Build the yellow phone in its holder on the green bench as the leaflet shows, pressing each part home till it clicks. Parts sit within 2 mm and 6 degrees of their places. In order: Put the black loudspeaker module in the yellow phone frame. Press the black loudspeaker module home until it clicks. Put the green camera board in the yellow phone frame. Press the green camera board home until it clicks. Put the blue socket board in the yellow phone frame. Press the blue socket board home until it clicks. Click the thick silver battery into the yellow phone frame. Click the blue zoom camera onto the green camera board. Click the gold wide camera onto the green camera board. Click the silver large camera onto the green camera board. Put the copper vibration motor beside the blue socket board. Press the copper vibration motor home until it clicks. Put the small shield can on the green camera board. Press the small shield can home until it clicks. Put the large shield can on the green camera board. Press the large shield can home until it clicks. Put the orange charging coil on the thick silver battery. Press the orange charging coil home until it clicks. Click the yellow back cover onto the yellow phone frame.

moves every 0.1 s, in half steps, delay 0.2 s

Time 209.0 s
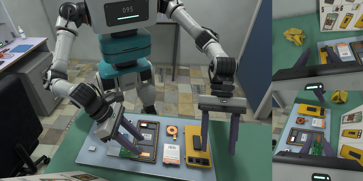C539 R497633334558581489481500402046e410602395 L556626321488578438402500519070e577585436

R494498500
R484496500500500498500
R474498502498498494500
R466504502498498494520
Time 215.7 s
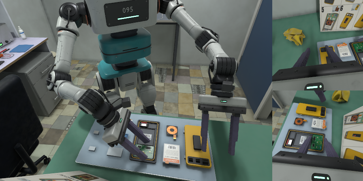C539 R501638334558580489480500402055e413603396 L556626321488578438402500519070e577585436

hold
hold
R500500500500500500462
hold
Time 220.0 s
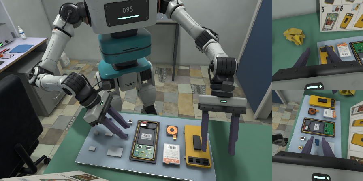C539 R482635352555583490481500402038e388599403 L556626321488578438402500519070e577585436

Re474450480
Re478450482
Re482450482
Re486452482
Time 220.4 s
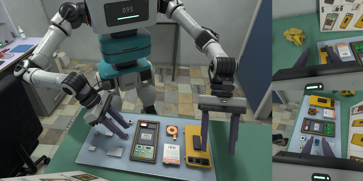C539 R482635352555583490481500402038e382588399 L556626321488578438402500519070e577585436

Re488454484
Re492462488
hold
hold
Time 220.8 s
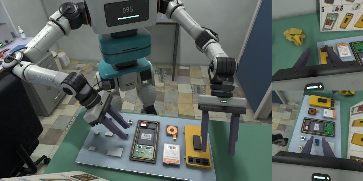C539 R482635352555583490481500402038e379578395 L556626321488578438402500519070e577585436

hold
R498510500
R496518500
R498520500
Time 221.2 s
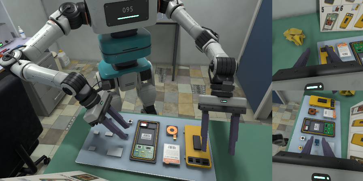C539 R482636352555583490481500402038e379578396 L556626321488578438402500519070e577585436

R500518500498500500494
R500512500
R500506500
R500502500
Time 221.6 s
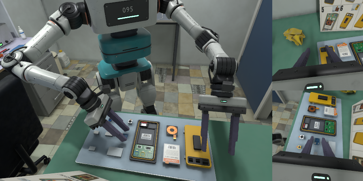C539 R482640352555583489482500402032e379579396 L556626321488578438402500519070e577585436

hold
R500500500500500500496
hold
R500500500500500500494
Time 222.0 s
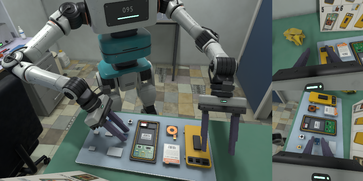C539 R482640352555583489481499402028e379579396 L556626321488578438402500519070e577585436

hold
R500500500500500500496
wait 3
R502488500
R506476502
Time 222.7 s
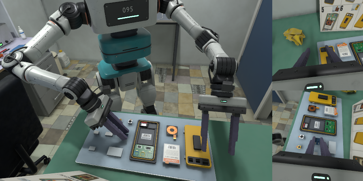C539 R482640352555583489481499402021e379579396 L556626321488578438402500519070e577585436

R524468510
R546468519
R568476527
R582486533
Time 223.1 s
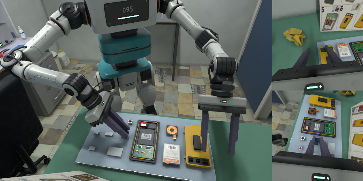C539 R485635353555583489481499402021e382579394 L556626321488578438402500519070e577585436

R580498533500502500500e558512473
R570504527
R554510521
R540516517
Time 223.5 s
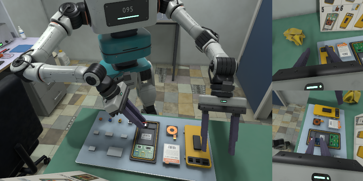C539 R503633360555583489481500402021e395582388 L556626321488578438402500519070e577585436

R526518512
R512514506
R504508502
hold
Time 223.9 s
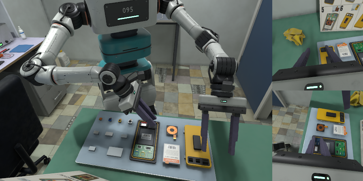C539 R511636363555583489481500402021e400584387 L556626321488578438402500519070e577585436

hold
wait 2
R500506500
R500514500
R500514500
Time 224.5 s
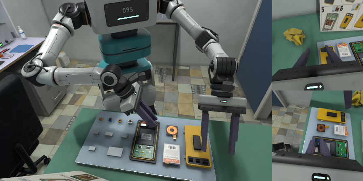C539 R511637363555583489481500402021e401585387 L556626321488578438402500519070e577585436

R500508500
hold
R500502500500500500510
R500500500500500500506
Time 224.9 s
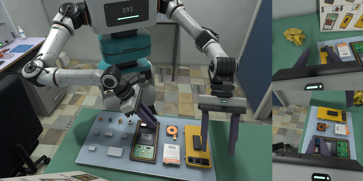C539 R511639363555583489481500402021e401586388 L556626321488578438402500519070e577585436

R500500500
hold
hold
hold
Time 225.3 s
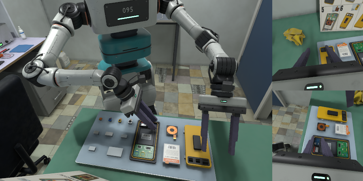C539 R511639363555583489481500402027e401586388 L556626321488578438402500519070e577585436

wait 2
R500498500
R500496500
R500496500
hold
R502498500500500500473
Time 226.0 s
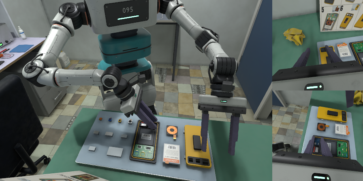C539 R511639363555583489481500402027e401585387 L556626321488578438402500519070e577585436

hold
R500500500
hold
hold
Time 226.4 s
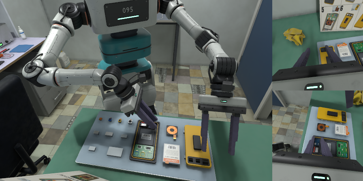C539 R511638363555583489481500402021e401585387 L556626321488578438402500519070e577585436

hold
R500502500
R500508500
R500512500
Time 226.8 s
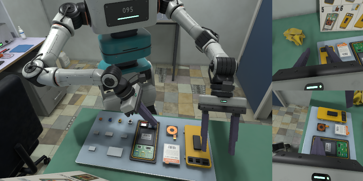C539 R511639363555583489481500402000e401585387 L556626321488578438402500519070e577585436

R500514500
R498514500
R496518502502500500500
R496522502
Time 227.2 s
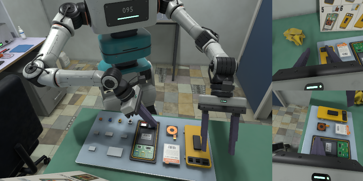C539 R511640363556582488481499402000e401586388 L556626321488578438402500519070e577585436

R494526502
R494528504
R494528504
R494528502
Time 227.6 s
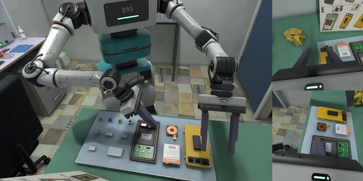C539 R511640363557581488481499402000e400587388 L556626322488578438402500519070e577585436

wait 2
R496516502 L492504500
R496504502 L482504500
R492480502 L470506504
R482456504500500502528 L456506509
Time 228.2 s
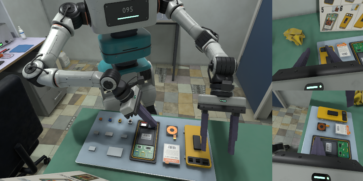C539 R511640363557582489481500402000e400587388 L555626322488578438402500519070e577586436

R456442507 L440510511
R430448513 L430512513
R414462517502500502500 L428514513
R406474521 L430514513
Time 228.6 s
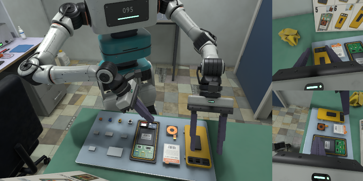C539 R504631365556582489481499402021e391581389 L544628324488578438402500519070e574588436

R404482521 L440512511
R408488519 L448512509
R420494517 L458512509
R432500515 L468512506
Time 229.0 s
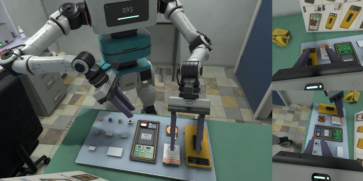C539 R483625369555583489480500402028e372573399 L529631326488578438402500519070e569591435

R444504513 L480510504
R456504511500500502500 L488508502
R472506506
R484508504 L498502500
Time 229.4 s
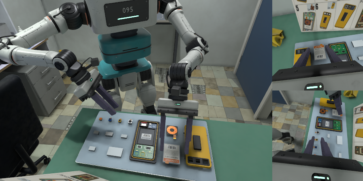C539 R469625372555583489480500402028e362567409 L523633328488578438402500519070e566593435

R492504502
hold
hold
hold
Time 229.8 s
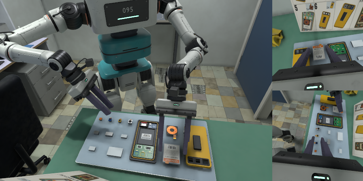C539 R466626373554583489481500402028e360565411 L522634328488578438402500519070e566593434

hold
L500508502
L500514502500498500496
L500516502
L498514500500500500493
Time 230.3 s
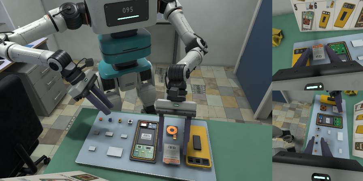C539 R466626373554583489481500402028e360566410 L522635328488578438402500519070e566593435

L500512500
L500508500
hold
hold
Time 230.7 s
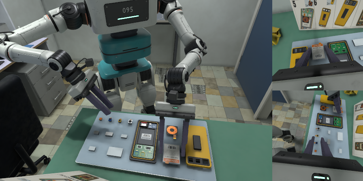C539 R466626373554583489481500402028e360566410 L522638328488578438402500519063e566594435

L500500500500500500495
hold
L500500500500500500490
L500500500500500500490
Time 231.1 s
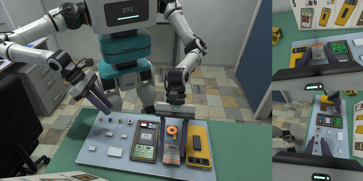C539 R466626373554583489481500402028e360566410 L522638328488578438402500519058e566594435

L500500500500500500490
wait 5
L500490502
L496478504
L482468516
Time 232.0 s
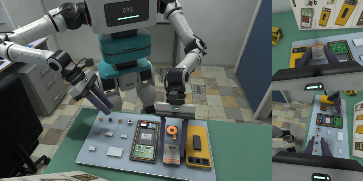C539 R466626373554583489481500402028e360566410 L522637328488578438402500519057e566594435

L464468532
L449478549
L439490557
L441500557
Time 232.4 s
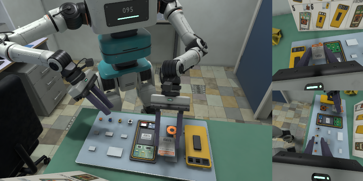C539 R466626373554583489481500402028e360566410 L515631335488578438402500519057e566595436

L447508549
L459516539
L470518528
L482518518
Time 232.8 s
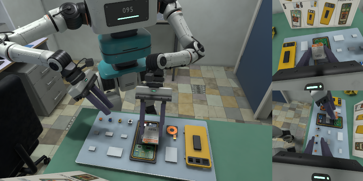C539 R466626373554583489481500402028e360566410 L504633346488578438402500519057e564599438

L492516508
L496508502
hold
hold
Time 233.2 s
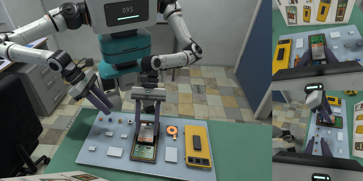C539 R466626373554583489481500402028e360566410 L501636349488578438402500519057e563601440

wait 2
L502506500
L502512500
L500514500
L500512500
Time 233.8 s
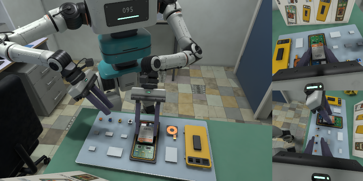C539 R466626373554583489481500402028e360566410 L501637349488578438402500519057e563602440

L500512502
L502512502
L502518504500502500500
R500502498 L502524506
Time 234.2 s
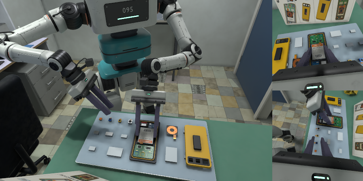C539 R466626373554583489481500402028e360565410 L501639349488577438402500519057e563602441

L502528506
L502532506
hold
hold
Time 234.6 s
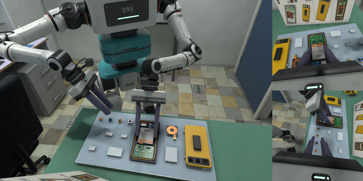C539 R466626373554583489481500402028e360566410 L501639349487576436402500520057e564603442

L502516502
L502506500508498498510
L500502500506498498508
L500502500502500500500
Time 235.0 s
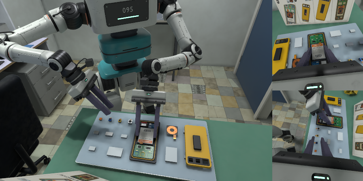C539 R466626373554583489481500402028e360566410 L501639349488577437402500519057e563603441

hold
hold
hold
hold
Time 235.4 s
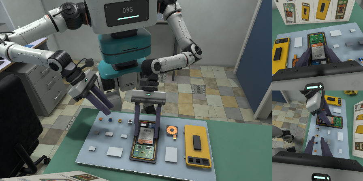C539 R466626373554583489481500402028e360566410 L501639349488578438402500520065e563603441

hold
R500502500 L502490500
R500504500 L506480500500500500497
R500508500 L518468500
R500510500 L536460500
R500510500 L560460499e534486510
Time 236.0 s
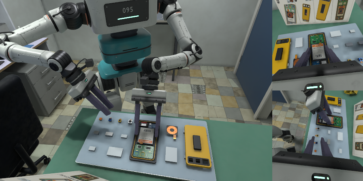C539 R466627373554583489481500402028e360566410 L502636349488578438402500519065e565601440

R500512502 L580466499502500500500
R500516502 L590474499
R498516500 L596478499
R498514498 L598484499
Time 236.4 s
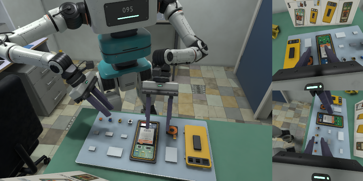C539 R466629373554583489481500402028e361566411 L517628349488578439402500519062e575597444

R498514500 L598488499
R500512500 L594494499502500498500
R500508500 L588496499
R500506500 L580498499
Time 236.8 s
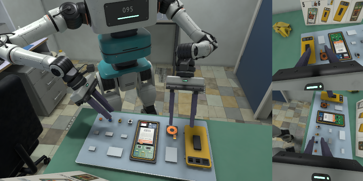C539 R465633373554583489481500402028e361567411 L539625348488578439402500520062e586593451

R500506500 L568500499
R500506500 L554504499
L542504499
L528506500
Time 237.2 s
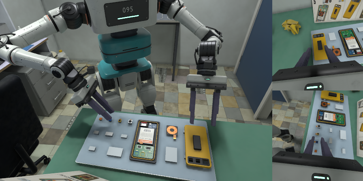C539 R465634373554583489481500402028e361568411 L555624348488579439402500520062e592591456

L516506500
L506504500
hold
hold
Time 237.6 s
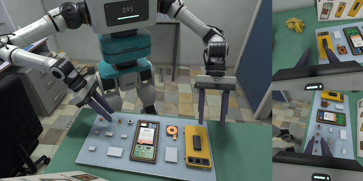C539 R465634373554583489481500402028e361568411 L561625348488579439402500520062e594591457

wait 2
R500508500
R500516500502500502492 L500500500
R500520500
R500518500500500500488
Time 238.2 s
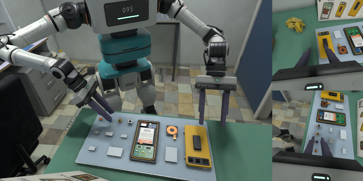C539 R465635373554583489481500402028e361568410 L561625348488579439402500520062e594591457

R500512500
R500508500
hold
hold
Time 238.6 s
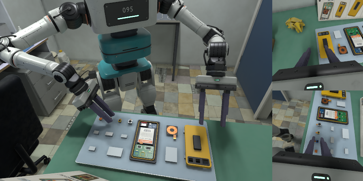C539 R465639373554584490481500402016e362570410 L561625348488579439402500520062e594591457

R500500500500500500496
hold
R500500500500500500488
hold
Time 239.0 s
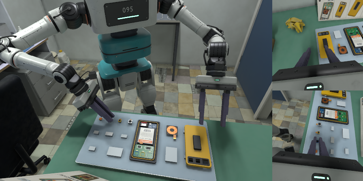C539 R465639373554584490481500402012e362570410 L561625348488579439402500520062e594591457

hold
hold
R500490498
R504478494
R516472480
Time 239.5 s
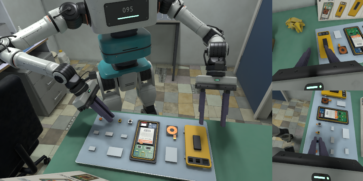C539 R465639373554584490481500402011e361569410 L561626348488579439402500520062e594591457

R528472464e526508470
R541476443e541514455
R551482429
R557488421
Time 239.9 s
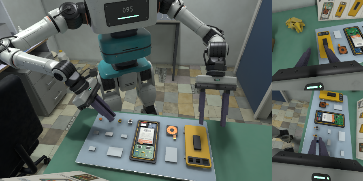C539 R470633367554584490481500402011e367571404 L561626348488579439402501520062e594591457

R559494419
R557500421498500500500
R555506425
R547510433
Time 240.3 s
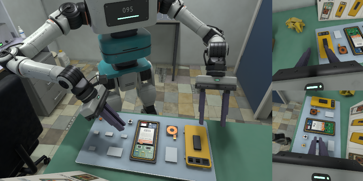C539 R482631350554584491481501402011e383576392 L561626348488579439402501519062e594591457

R539514443
R529516456
R522518468
R514518480
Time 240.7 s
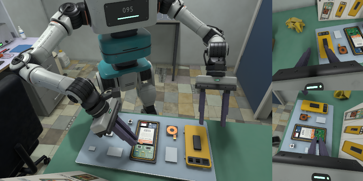C539 R492633336554584491482501402011e397579386 L561626348488579439402501519062e594591457

R506516490
hold
R500502498
hold
